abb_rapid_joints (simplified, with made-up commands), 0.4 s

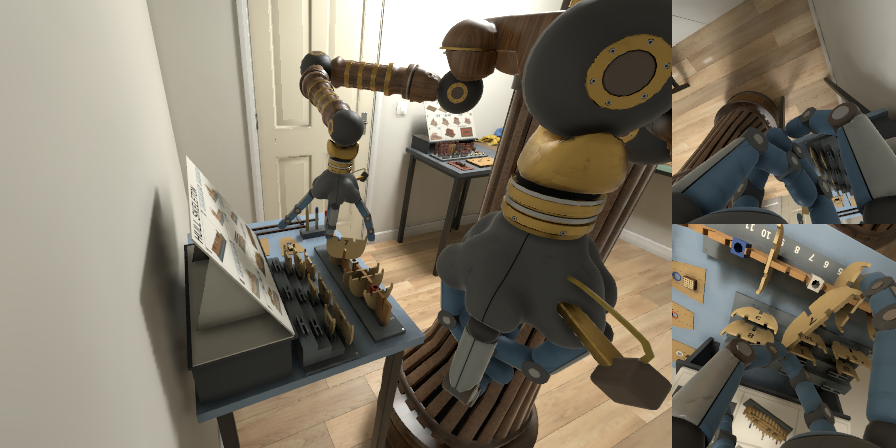R joints 47 95 -103 133 79 -79 19, 519 -154 198, 10 -4 -99, 37 93 0, 0, tips 0 -10 178, 117 0 176, 0 9 178, -129 0 171. L joints 73 93 -79 115 97 -99 -117, 581 412 356, -1 0 -100, 94 35 -1, 4, tips 0 16 167, -25 0 113, -1 -7 177, 15 0 151. Torso joints 387. Base. Camera 812 545 645, -36 -80 -49, -92 39 4
T_ROB_R: MoveAbsJ [47.1,95.1,-102.6,132.8,78.8,-79.3,18.8], v10, fine, tool0;
T_ROB_R: g_MoveTo 0.0;
T_ROB_R: Set_thumb [0.0,-10.0,177.8];
T_ROB_R: Set_index [117.2,0.0,176.0];
T_ROB_R: Set_middle [-0.3,8.7,177.8];
T_ROB_R: Set_ring [-128.8,0.0,171.2];
T_ROB_L: MoveAbsJ [72.9,92.9,-79.1,114.8,97.2,-98.9,-117.0], v10, fine, tool0;
T_ROB_L: g_MoveTo 4.3;
T_ROB_L: Set_thumb [0.0,16.5,166.6];
T_ROB_L: Set_index [-25.2,0.1,113.0];
T_ROB_L: Set_middle [-0.5,-7.4,177.4];
T_ROB_L: Set_ring [15.1,0.3,151.5];
Set_torso [386.7];
Set_base [0.0,0.0,0.0];

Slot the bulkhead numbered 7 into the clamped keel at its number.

T_ROB_R: MoveAbsJ [48.9,96.4,-103.9,135.8,78.1,-76.1,3.8], v50, fine, tool0;
T_ROB_R: Set_thumb [0.0,2.9,169.5];
T_ROB_R: Set_index [115.2,0.0,176.9];
T_ROB_R: Set_middle [-0.1,-11.6,164.6];
T_ROB_R: Set_ring [-129.3,0.0,170.2];
T_ROB_L: MoveAbsJ [72.9,93.1,-78.9,114.7,97.5,-99.0,-117.0], v10, fine, tool0;
T_ROB_L: g_MoveTo 5.7;
T_ROB_L: Set_thumb [0.0,18.2,169.6];
T_ROB_L: Set_index [-26.3,0.0,113.5];
T_ROB_L: Set_middle [-0.4,-8.1,176.7];
T_ROB_L: Set_ring [17.5,0.3,149.2];
Set_torso [383.5];
Set_base [0.0,0.1,0.0];
